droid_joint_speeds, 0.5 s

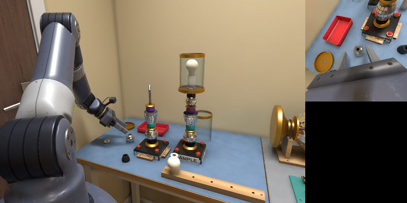R joints -37 56 83 -59 56 -51, 549 172 74, 47 -54 -70, -76 -65 -1, 60. Torso joints 461. Base. Camera -122 -348 458, 84 45 -29, 46 -89 -4

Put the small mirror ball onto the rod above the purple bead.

[0.08, 0.18, -0.03, -0.14, -0.12, 0.13, 0.46, 0.000, 0.000, 0.000, 0.000]
